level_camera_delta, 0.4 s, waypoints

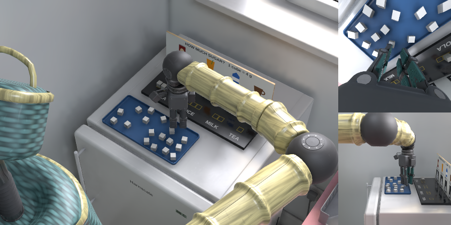R 23 1333 1115, 1 100 1, 2 -1 100, 24. Base. Camera 2236, 0 76 65, 100 0 0

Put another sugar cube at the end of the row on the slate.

R501504486498493501500 B500500500
